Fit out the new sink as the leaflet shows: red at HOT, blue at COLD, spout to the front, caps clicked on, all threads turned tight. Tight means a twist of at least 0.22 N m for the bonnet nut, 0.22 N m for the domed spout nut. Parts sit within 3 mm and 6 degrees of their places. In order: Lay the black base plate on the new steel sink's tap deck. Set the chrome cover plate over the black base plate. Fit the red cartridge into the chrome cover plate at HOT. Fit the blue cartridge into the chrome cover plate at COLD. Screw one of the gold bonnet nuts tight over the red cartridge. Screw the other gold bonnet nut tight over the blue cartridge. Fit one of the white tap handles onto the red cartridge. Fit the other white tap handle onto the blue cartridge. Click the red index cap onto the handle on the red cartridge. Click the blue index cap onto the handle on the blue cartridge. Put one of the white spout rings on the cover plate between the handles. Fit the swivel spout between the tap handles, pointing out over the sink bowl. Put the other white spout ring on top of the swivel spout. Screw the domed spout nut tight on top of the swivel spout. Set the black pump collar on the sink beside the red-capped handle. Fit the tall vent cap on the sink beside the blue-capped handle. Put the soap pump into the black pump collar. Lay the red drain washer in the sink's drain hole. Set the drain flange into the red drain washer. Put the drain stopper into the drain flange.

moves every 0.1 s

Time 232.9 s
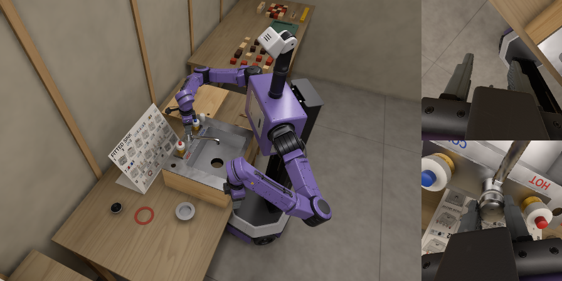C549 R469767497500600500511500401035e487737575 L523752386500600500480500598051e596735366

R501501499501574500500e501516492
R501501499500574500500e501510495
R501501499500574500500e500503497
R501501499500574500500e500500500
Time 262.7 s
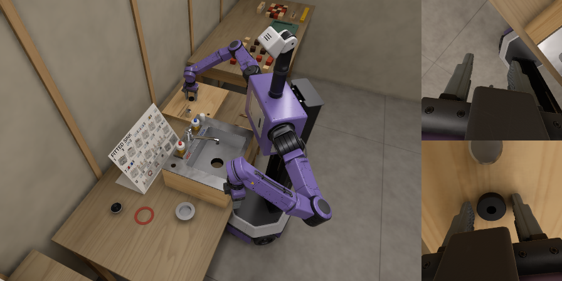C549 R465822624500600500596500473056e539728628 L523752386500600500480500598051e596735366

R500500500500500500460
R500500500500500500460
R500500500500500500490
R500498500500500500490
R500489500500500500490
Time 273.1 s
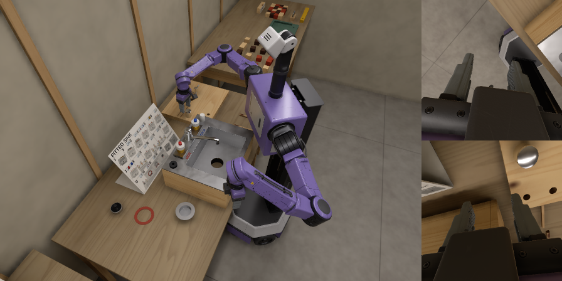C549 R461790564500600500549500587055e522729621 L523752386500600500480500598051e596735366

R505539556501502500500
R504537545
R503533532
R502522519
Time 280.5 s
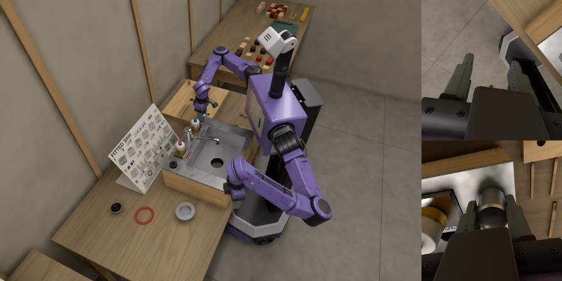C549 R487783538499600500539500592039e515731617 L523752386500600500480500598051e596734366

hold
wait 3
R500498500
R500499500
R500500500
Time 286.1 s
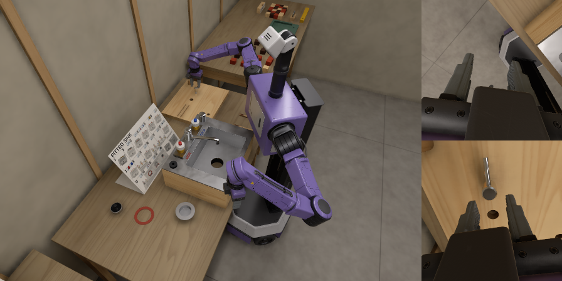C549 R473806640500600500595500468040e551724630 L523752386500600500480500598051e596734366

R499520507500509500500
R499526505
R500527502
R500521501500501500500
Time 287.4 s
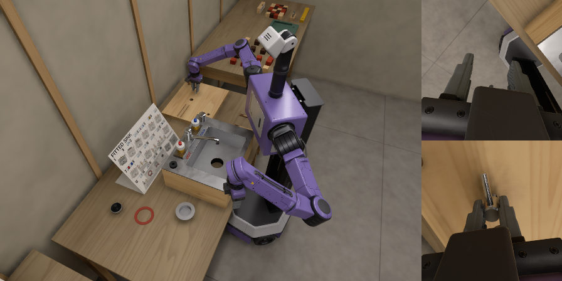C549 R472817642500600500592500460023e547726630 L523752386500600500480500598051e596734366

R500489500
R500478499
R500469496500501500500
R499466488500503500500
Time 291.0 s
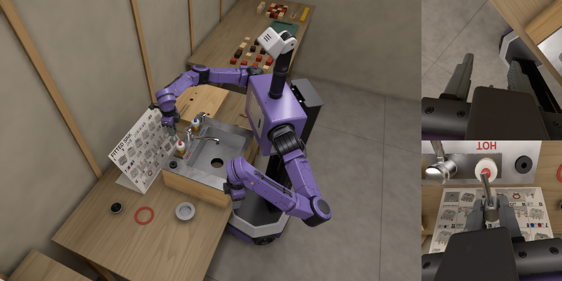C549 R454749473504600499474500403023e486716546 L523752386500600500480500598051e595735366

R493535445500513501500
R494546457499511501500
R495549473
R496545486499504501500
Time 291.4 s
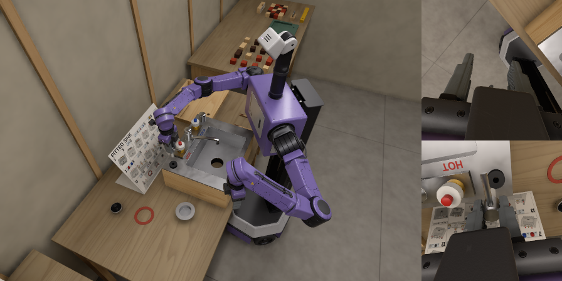C549 R452761457504600499462501408023e490722530 L523752386500600500480500598051e595735366

R497531495
hold
R499506500
hold
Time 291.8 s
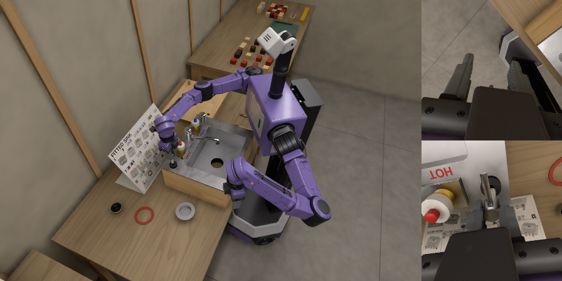C549 R452769455503600498460500408023e490726529 L523752386500600500480500598051e595735366

hold
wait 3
R501500501
hold
hold
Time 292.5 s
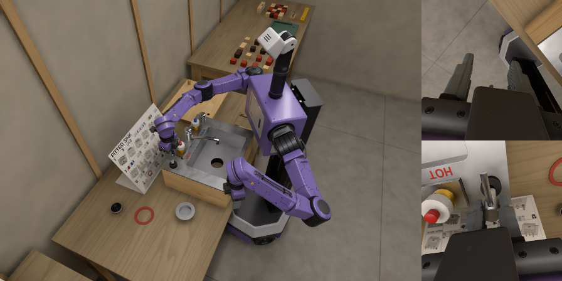C549 R452769456503600498460500408023e490727529 L523752386500600500480500598051e595735366

hold
R500502501500501500500
R500504502500502500500
R500505502
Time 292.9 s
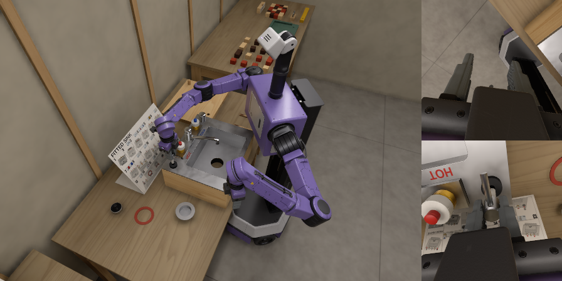C549 R452770456503600499459500409023e490727530 L523752386500600500480500598051e595735366

R501506501
R501506500500501500500
R500506500
R500506500
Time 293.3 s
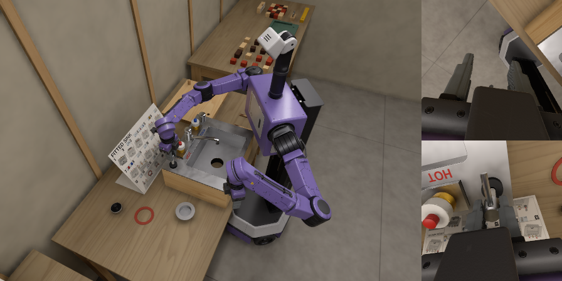C549 R452772456503600498458500409023e490728530 L523752386500600500480500598051e595735366

R500508500
R500514501
R500520501
R500525501e501517500
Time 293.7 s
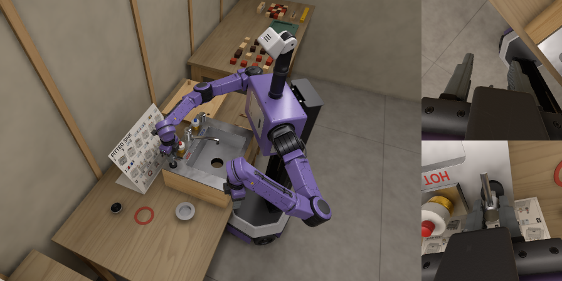C549 R452776456503600499458500409023e490731530 L523752386500600500480500598051e595735366

R500526500e502518499
R500521500
R500514500
hold
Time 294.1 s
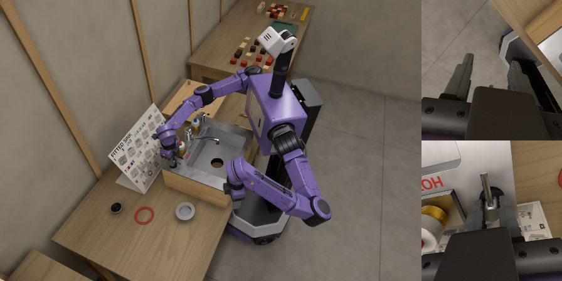C549 R452783456503600499458500409023e490735530 L523752386500600500480500598051e596735366

hold
R500501500
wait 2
R500501500500500500515
hold
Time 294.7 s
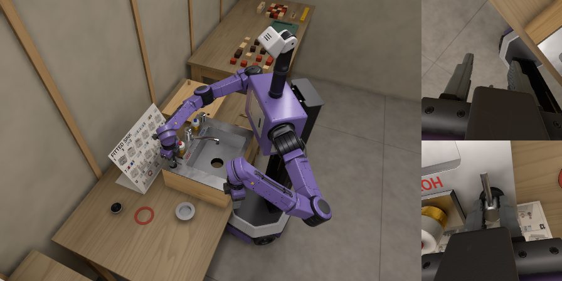C549 R452783456503600499458500409037e490736530 L523752386500600500480500598051e596735366

hold
hold
R500491502
R500477503
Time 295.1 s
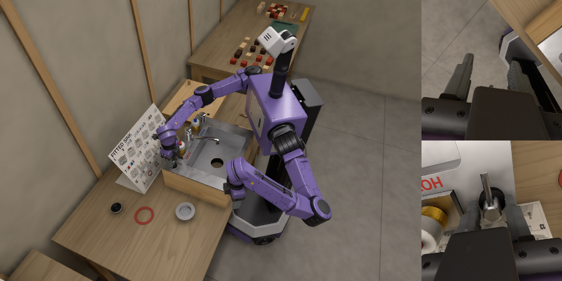C549 R452782456503600499458500409038e490736530 L523752386500600500480500598051e596735366

R500460510
R500448519
R500445532501500500503
R500449545
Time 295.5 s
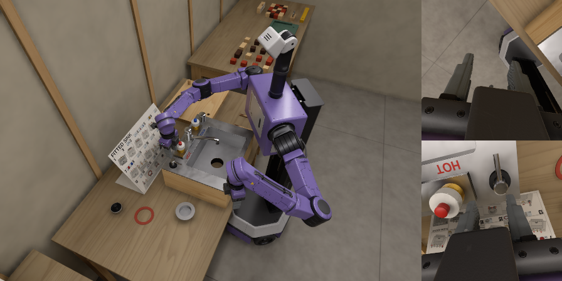C549 R451767462502600499458500409041e488728535 L523752386500600500480500598051e596735366

R500458556
R500468564
R500477569
R501484572500500500500
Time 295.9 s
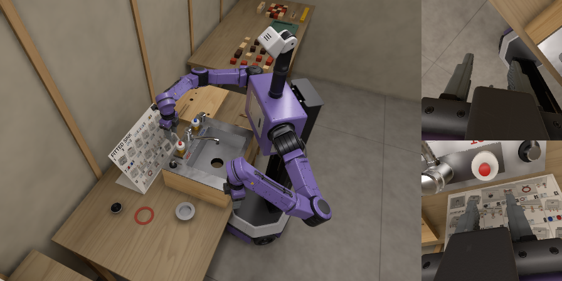C549 R451756482502600499458500409041e484723554 L523752386500600500480500598051e596735366

R502488573501500500503
R504490574e510501566
R507491573
R510491573
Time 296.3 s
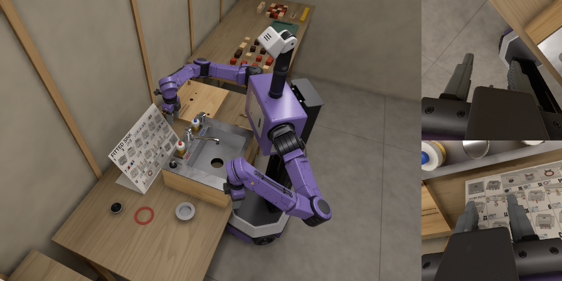C549 R452753505501600499458500409044e486723575 L523752386500600500480500598051e596735366

R513491572
R516491572
R519491571501500500503
R522491570
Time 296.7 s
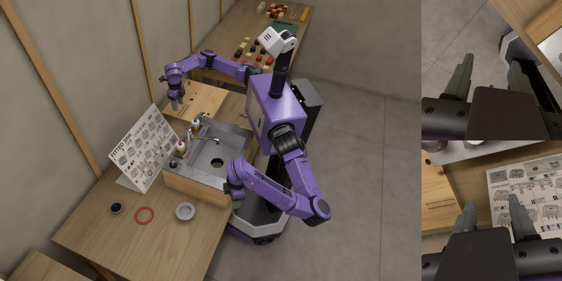C549 R456750528501600499458500409047e494722595 L523752386500600500480500598051e596735366

R525491569
R528491567
R531491566
R534491565
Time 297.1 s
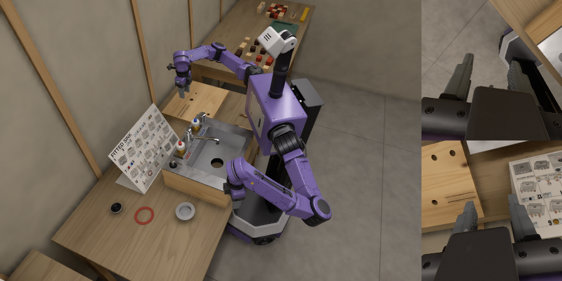C549 R465747549501600499458500409047e509721612 L523752386500600500480500598051e596735366

R536493564501500500503
R537495564
R537500562
R535505560
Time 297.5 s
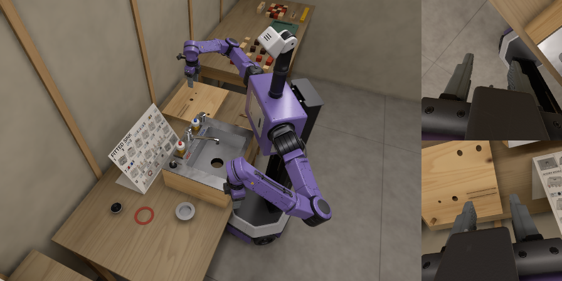C549 R476746570500600500458500409050e528722624 L523752386500600500480500598051e596735366

R530512550
R521518537
R513518522
hold
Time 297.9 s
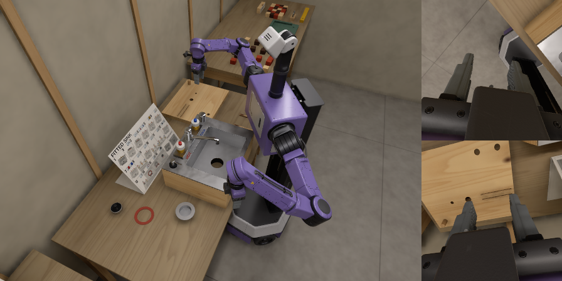C549 R483751581500600500458500409050e544724629 L523752386500600500480500598051e596735366

R502506504
hold
hold
hold
hold
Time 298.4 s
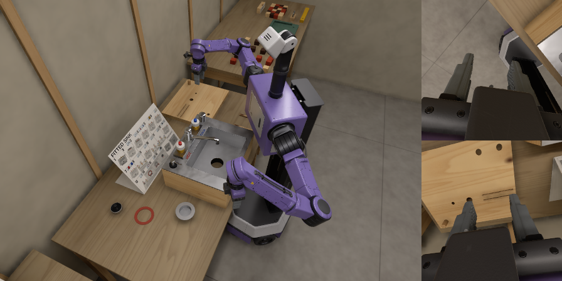C549 R483752582501600500458500409050e546725630 L523752386500600500480500598051e596735366

B500500496
B501500488
B501500478
R500500501 L499500501 B501500469
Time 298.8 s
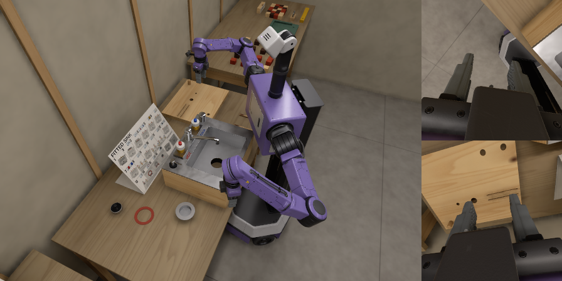C549 R486751586501600500455501411050e549724631 L518752388500600500484500599051e591735366

B501500460
R501500501 B502500452
B502500444
L499500501 B503500438
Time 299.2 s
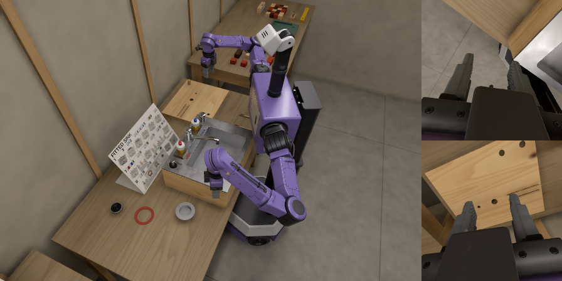C549 R498752599501600500442501418050e566725634 L502752399500600500498500600051e573735366

R501500501 B503500431
B503500426
B503500421
B503500418
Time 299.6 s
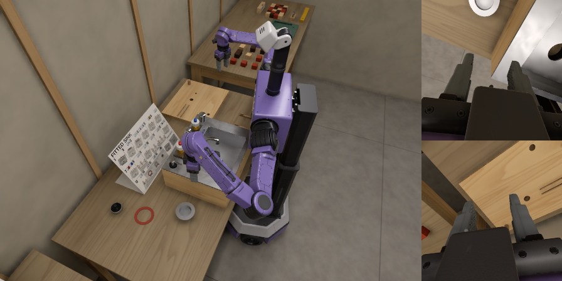C549 R520752616501600500426500433050e593725635 L481752420500600500519500598051e544734372

B503500415
B503500414
B503500413
B503500413
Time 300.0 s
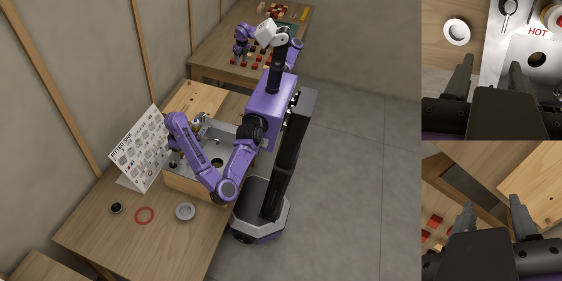C549 R549752629501600500412500453050e624725630 L463752448500600500543500590051e512734386

B504500414
B504500417
B503500421
B503500425
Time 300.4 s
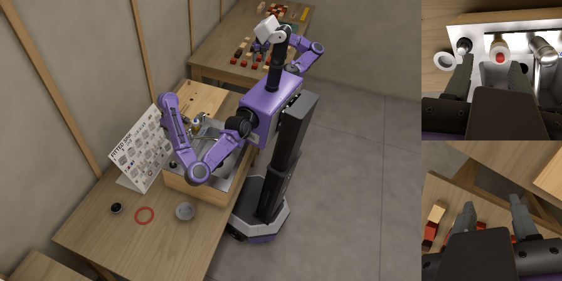C549 R575752634501600500404500472050e652725617 L453752475500600500561500580051e486734407

B503500430
B502500436
B502500443
B502500450
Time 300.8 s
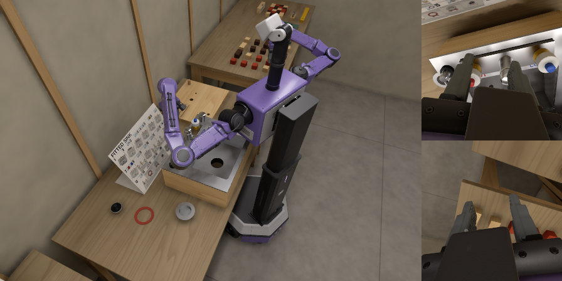C549 R602752633500600500400500492050e672725602 L450752502500600500576500565051e469734427

B502500458
R499500500 L499500499 B501500467
B501500477
B501500486
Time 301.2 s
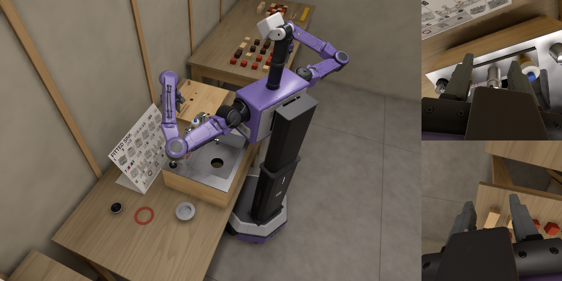C549 R612752631500600499400500501050e681725593 L450752514500600500581500559051e462734439

R498499500 L500500498 B500500493
B496500493
B491500487
B484500476
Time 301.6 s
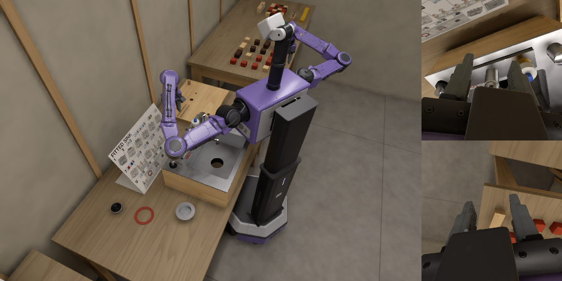C549 R617751628501600499400501504050e684724590 L451752516500600500583500556051e461735441

R503500498 L502499499 B478500466
B472501456
L502499500 B467501447
B461502439
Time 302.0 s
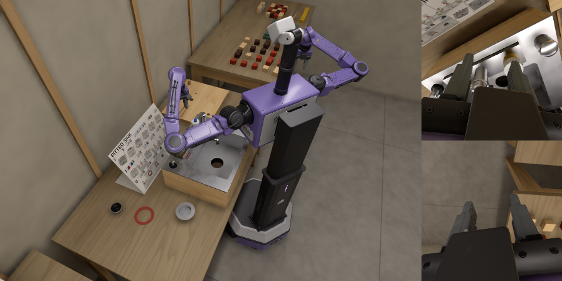C549 R639752612500600499401501517050e699725568 L461752523500600500589500545051e460735446

R501499498 B457502433
B453503426
L500499499 B450503422
B447504418
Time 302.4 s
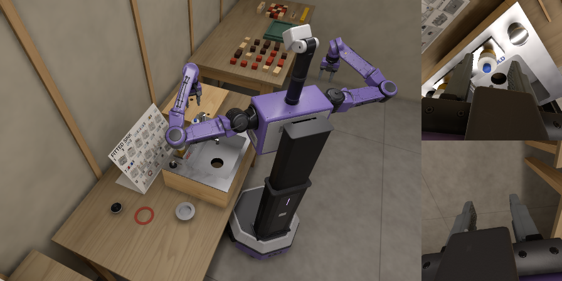C549 R671752580500600499407500537050e719725526 L477752530500600500597500525051e461734456

B445504416
B444505414
R500500499 B444505414
B445505415
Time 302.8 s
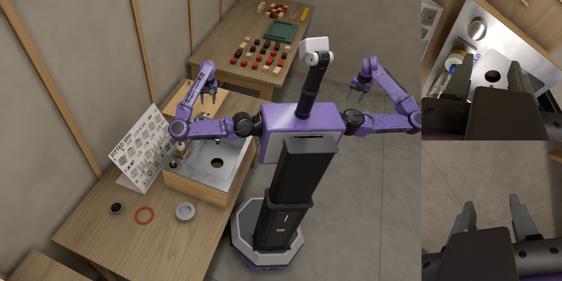C549 R698752535500600499419500559050e732725471 L498752535500600500600500500051e464734467

B447504418
B449504421
B451504425
R499499501 B454503431
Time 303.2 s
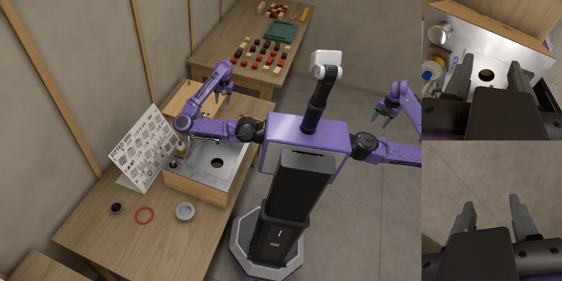C549 R713752489500600499435500576050e730725418 L518752534500600500598500478051e469734476

B459503438
B464502445
R499500503 B469502452
B474502463
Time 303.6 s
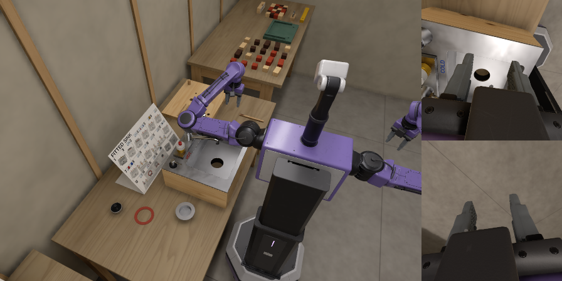C549 R716751457500600500447500585050e722725382 L530752531500600500593500463051e473734481

L499501501 B481501471
B487501482
R500500502500500500500 L499501501 B494501490
R500500503 B495501498
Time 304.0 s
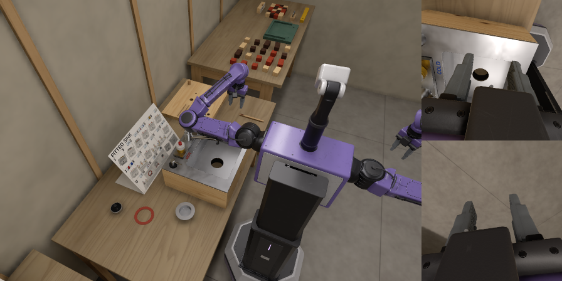C549 R716751447500600500451500587050e718725369 L534752529500600500591500459051e475735482

B490501506
B479501515
B468500525
R497498496 L497498494 B459499535
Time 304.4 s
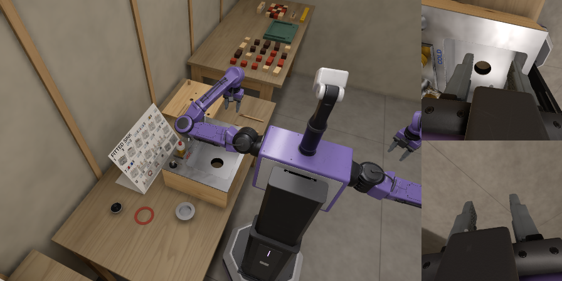C549 R711752444500600499447500585050e716725365 L526752519500600500593500463051e470735472

B450499541
L498500498 B443498546
B437497551
R500500499 B433496555
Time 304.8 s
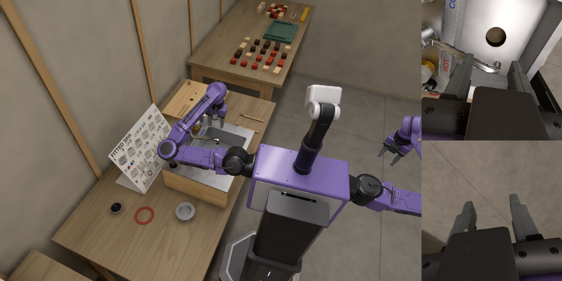C549 R697752437500600499437500578050e712725360 L503752487500600500597500475051e455735437

L499499498 B429496555
B427496555
B427496555
B429496554
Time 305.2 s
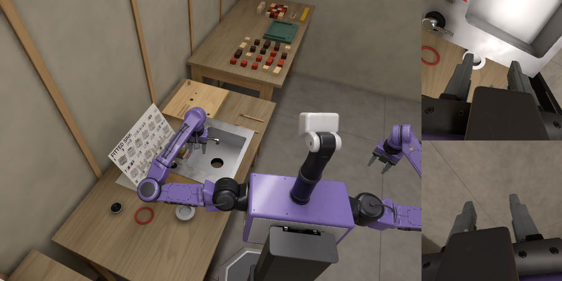C549 R681751425500600500426500567050e708724352 L482752445500600500599500490051e443735388

B432496551
B437496546
B443497541
B451497534
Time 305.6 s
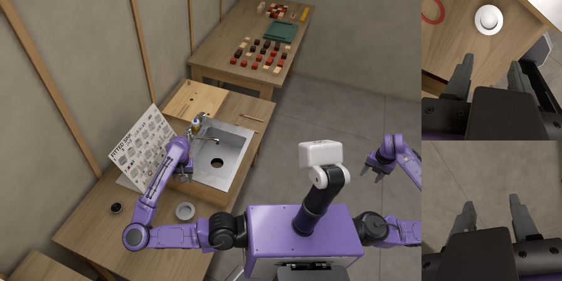C549 R669751413500600500418500557050e706724344 L469752407500600501600500503051e438735344

B459498527
R501501502 L501500503 B468498521
R501501502 B479499513
R501501501 L501500503 B490499506
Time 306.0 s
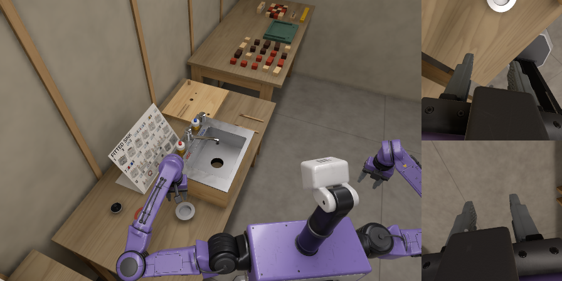C549 R665751406500600500415500552050e705725340 L466752389500600501600500509051e438735320

R501501502
L501501504
hold
hold
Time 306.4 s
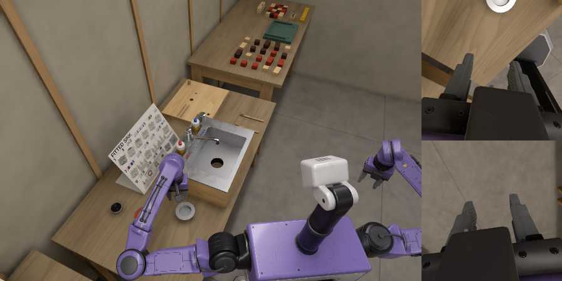C549 R665752407500600499415500552050e705725338 L466752390500600500600500508051e438735320

hold
hold
hold
L497497501500503501500 B500500500
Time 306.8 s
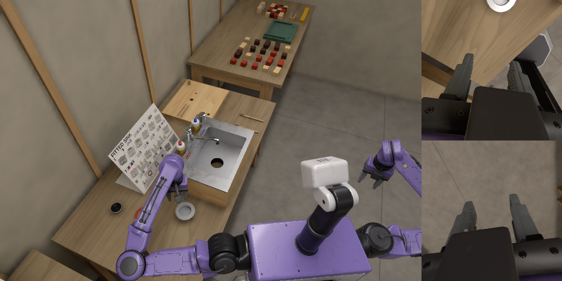C549 R665751407500600500415500552050e705725339 L466752390500600500600500508051e438735320

L491496502499507502496
L480505503498515504500e500497499
L469520505496523507500e500503494
L460537506494530509500e502511493
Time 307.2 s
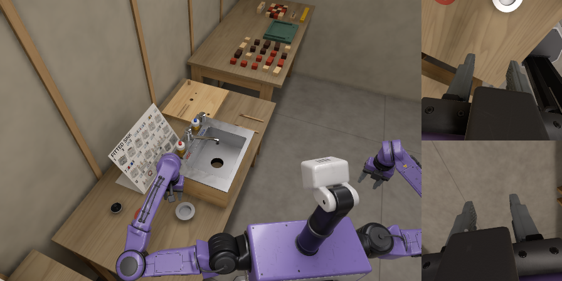C549 R665752407500600500415500552050e705725339 L460754391495600498600505491047e438734320

L455548507493533509496e503515492
L454554507492534509500e503515491
L454557506492534509500e503512490
L455559506491534509500e503513493
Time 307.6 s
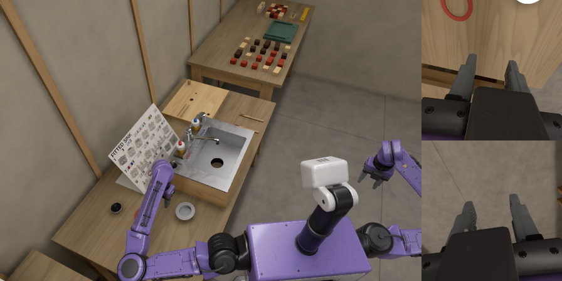C549 R665751407500600500415500552050e705725339 L445771393484599493589511455043e438738317

L456559506490533509496
L457560506490532508500e502510500
L458560507489531507500e501507503
L460561506489530507500e500502507
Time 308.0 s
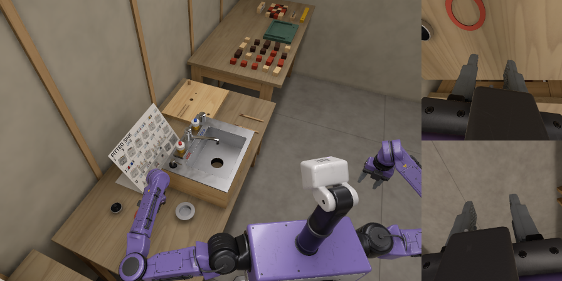C549 R665751407500600500415500552050e705725339 L431790394474596488567509427039e439741317

L462562507489528506497e497490513
L466563506490526505500e494468523
L468561504491522505500e494440541
L475554503493517504500e498437550
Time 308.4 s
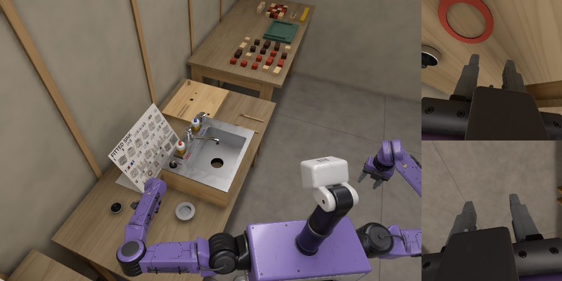C549 R665751407500600500415500552050e705725339 L421810396465592484545502411036e437732324

L482545503496512503500
L491531503498507501500
hold
hold
